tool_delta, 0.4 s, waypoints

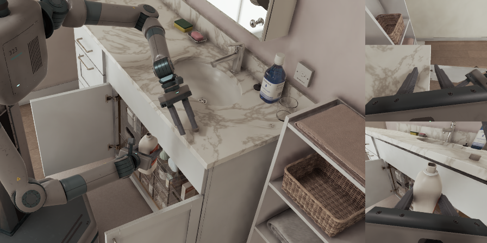R -35 1288 1299, 35 43 83, 92 0 -39, 66. L 116 1142 1279, 44 74 -51, -74 -3 -67, 56. Camera 1950, 5 65 76, 100 -8 0

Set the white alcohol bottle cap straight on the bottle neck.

R501500500500500500497 L496455487506439491500
